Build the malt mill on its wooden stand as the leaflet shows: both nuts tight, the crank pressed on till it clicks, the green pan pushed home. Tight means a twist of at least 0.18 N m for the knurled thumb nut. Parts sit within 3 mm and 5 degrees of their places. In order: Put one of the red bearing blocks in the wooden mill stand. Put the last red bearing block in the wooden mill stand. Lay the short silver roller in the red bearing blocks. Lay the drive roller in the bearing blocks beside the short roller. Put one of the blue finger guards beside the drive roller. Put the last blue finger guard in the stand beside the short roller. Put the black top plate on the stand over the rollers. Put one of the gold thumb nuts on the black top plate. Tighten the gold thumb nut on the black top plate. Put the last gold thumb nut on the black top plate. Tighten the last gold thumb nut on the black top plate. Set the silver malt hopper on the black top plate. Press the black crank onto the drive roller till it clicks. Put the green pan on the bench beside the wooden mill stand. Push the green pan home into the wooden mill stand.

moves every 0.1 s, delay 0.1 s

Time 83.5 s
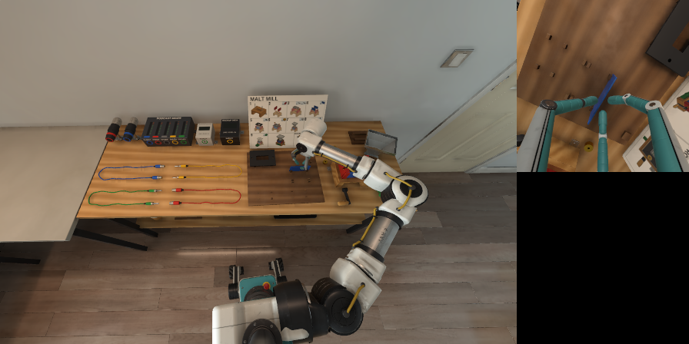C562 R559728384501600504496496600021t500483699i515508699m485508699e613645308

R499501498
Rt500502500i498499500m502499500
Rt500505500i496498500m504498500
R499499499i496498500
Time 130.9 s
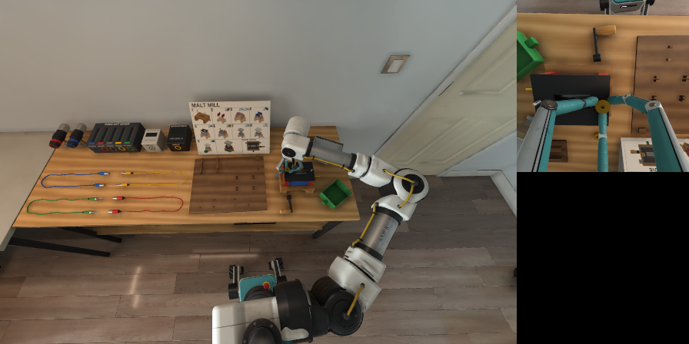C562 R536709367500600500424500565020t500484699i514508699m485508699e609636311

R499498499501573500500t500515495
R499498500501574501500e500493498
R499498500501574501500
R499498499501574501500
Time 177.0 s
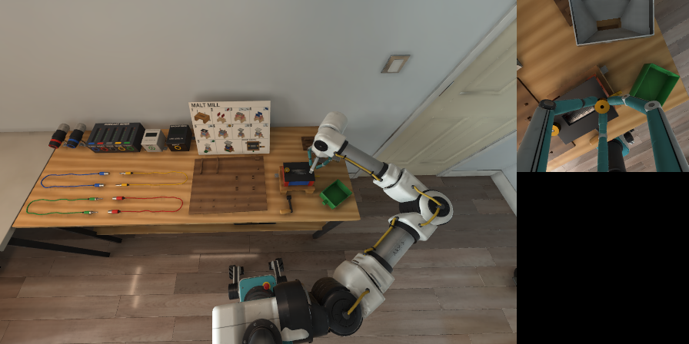C562 R567704367501600500549500413019t500483699i513507699m486508699e624643297

R498501498
R499502499
R499504499
R499505499
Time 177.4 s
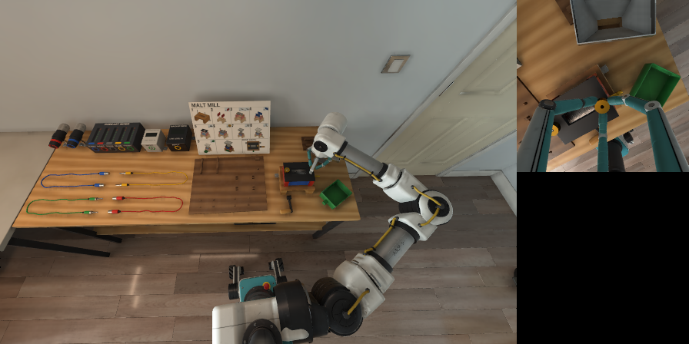C562 R567705367501600500550500414019t500483699i513507699m486508699e625644297

R499504499
hold
hold
hold
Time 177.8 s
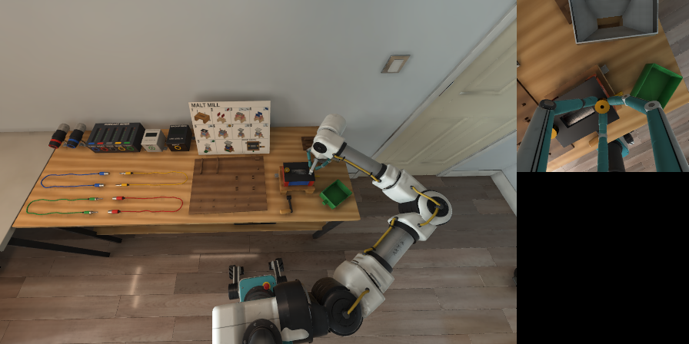C562 R567706367501600500550500414019t500483699i513508699m486508699e625644297

R499502499
R499505499500504500500
R499505499500524500500
R499502498501546500500e501500499
R498499498501562500500
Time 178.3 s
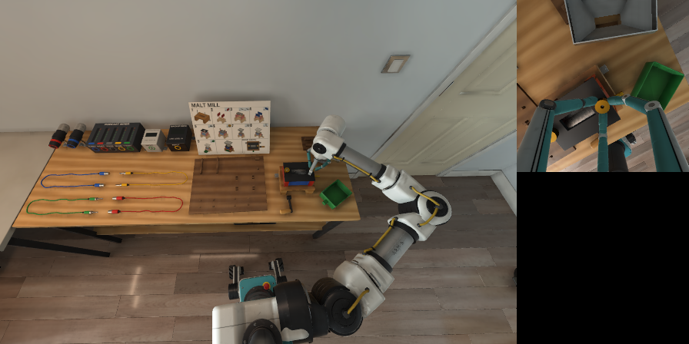C562 R567708367501600500537500407019t500483699i514507699m487509699e625645297

R498499498501569500500e501496498
R498499499500571500500t500510497i483494494m516489493
R498499499500572500500t500512497i481493493m518487492
R498499499500572500500t500508498i486496495m514490494e499499501
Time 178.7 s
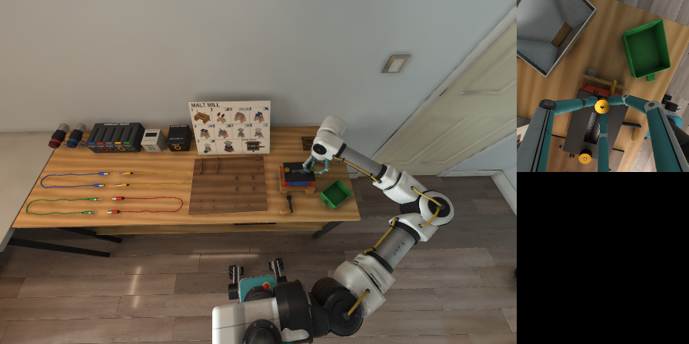C562 R567708367501600500459500409019t500483699i514507699m487509699e625644297

R498499499500572500500
R498499499500572500500t500510497i484495494m515489493e500496499
R498499499500572500500t500511497i482494494m516489493
R498499499500572500500t500512496i482494493m517489493
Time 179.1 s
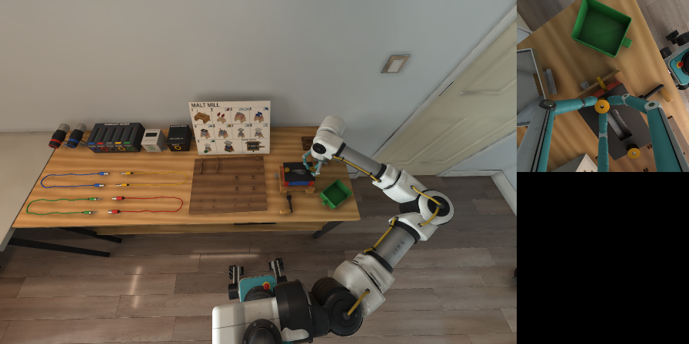C562 R566708367500600499404500471020t500482699i514507699m487508699e624643297

R498499500500572500500
R498498500500571500500m518489493e501499499
R499498500500571500500t500514496i481493493m520488492
R499498500500572500500e501495498
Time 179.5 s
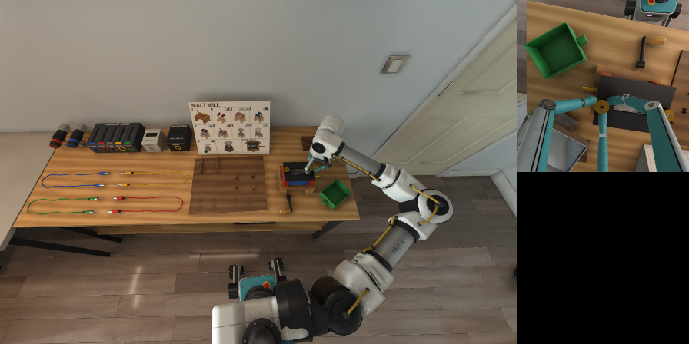C562 R566708368500600499415500552019t500483699i513507699m486508699e624642297

R499498499500572500500
R499498499500572500500
R499499499500572500500e501497498
R499499499500572500500
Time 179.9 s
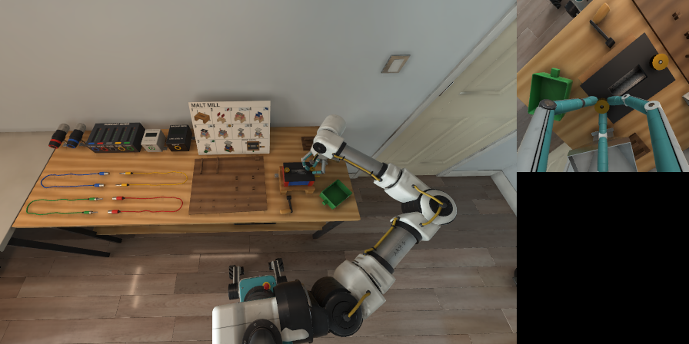C562 R566708367499600500483500599019t500483699i513507699m486508699e624641296

R499498499500572500500
R499499499500572500500
R499498499500572500500e501497499
R499498498501571500500
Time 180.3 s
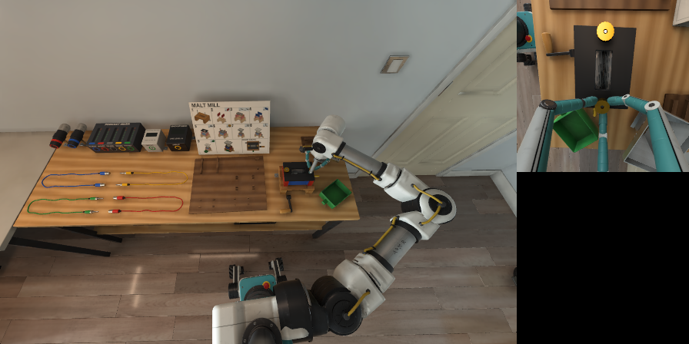C562 R566709368499600500563501578019t500483699i513508699m486509700e624641296

R499498498501571499500
R499498498500572500500e501498499
R499498498500568500500
R499498498500549500500
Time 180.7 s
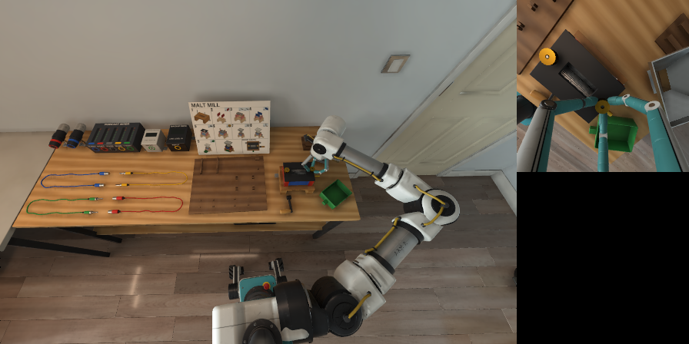C562 R567708368500600501600500505019t500484699i513508699m486509700e624639295

hold
hold
hold
hold
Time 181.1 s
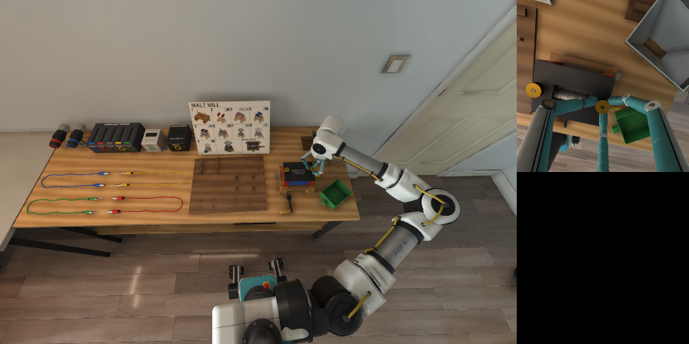C562 R567709368500600500596500473019t500484699i513508699m487509700e624639296

hold
Rt500506498i490496497m510493496
Rt500499500i500500501m500500501
Ri501500500m499500500
R499499499t500499500i501501500m498501500
Rt500498500i501501499
Rt500497500i501501500m498501500
Rt500494500i505503499m495502499
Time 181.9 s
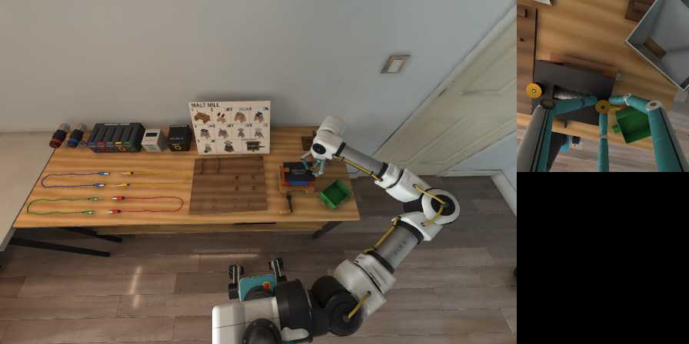C562 R567709368500600500596500473026t500481699i516510699m484511700e624639296

Ri505503500m495502500
Ri504502500
Rm498500500
R499498499500487500500t500500501
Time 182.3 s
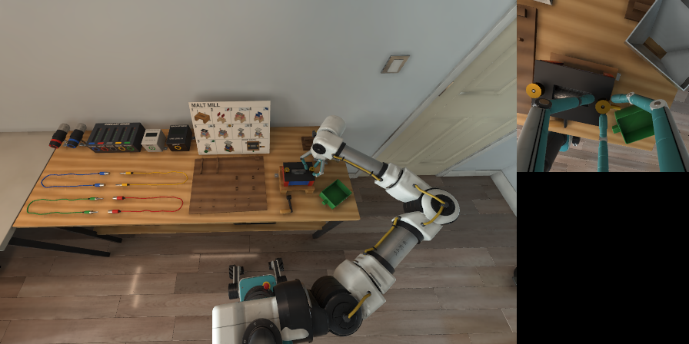C562 R567709368500600500596500473036t500476699i521512699m479513700e624639296

R498498499500464500500e500500502
R498498498499444500500
R498498498500432500500
R499499498500428500500e500504501
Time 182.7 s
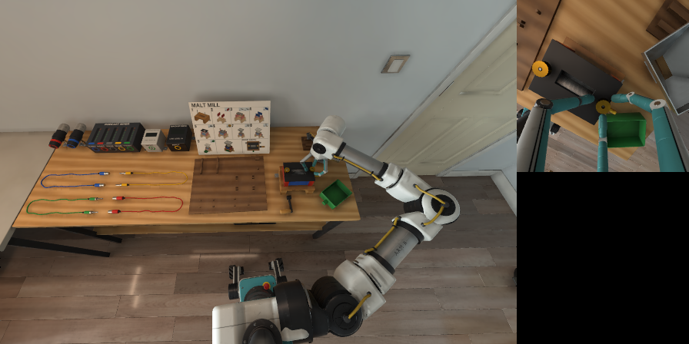C562 R566708367500600500597500526036t500476700i521512699m479512699e624639296

R499499499500427500500
R499499499500427500500
R499498499500427500500e500504501
R500499499500426500500
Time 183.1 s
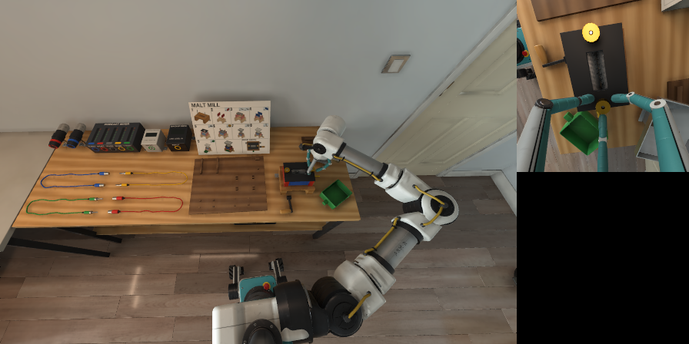C562 R566708367500600500543500590036t500476700i521512699m479512699e625640296

R500499499500426500500
R499499499500427500500e501504500
R499498499500427500500
R499498499500427500500
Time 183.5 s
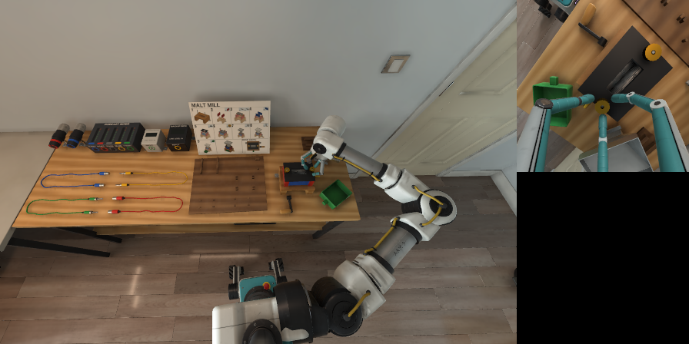C562 R566708367500600500449500586036t500476700i521512699m479512699e625641296

R499499499500426500500e501504500
R499499499500426500500
R499498499500427500500e501501499
R499498499501427500500
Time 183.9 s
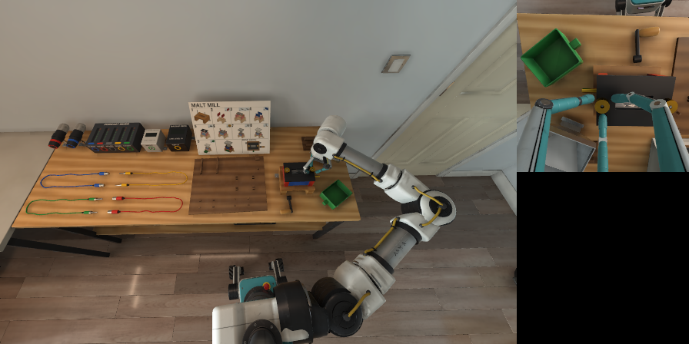C562 R567708367500600500404500527036t500476700i521512699m479512699e625642296

R499498499501427500500
R499500498500426500500e501505500
R499499499500426500500
R499499499500427500500
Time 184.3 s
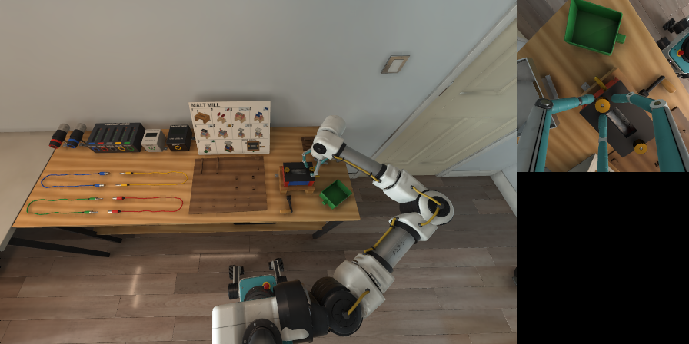C562 R566708367500600500417499444036t500476700i521512699m479512699e625643296

R499498499500427500500e500501500
R499498498500427500500
R499498499500426500500
R499499498501426500500
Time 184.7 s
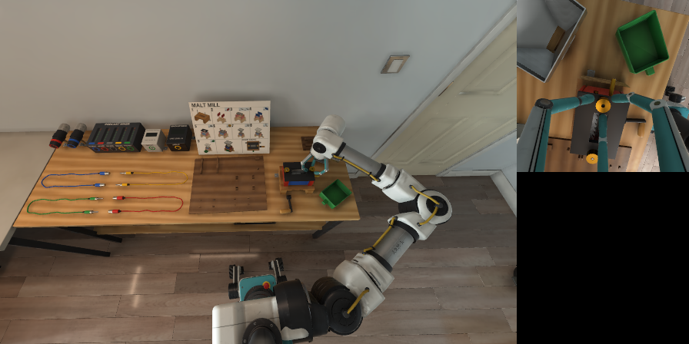C562 R566709368500600499489499401036t500476700i521512699m479512699e625645297

R499499499501427500500e501504500
R499499499501440500500t500506500i496498500m504498500
R499498499500463500500
R499498499500483500500t500506500i496497500m504498500
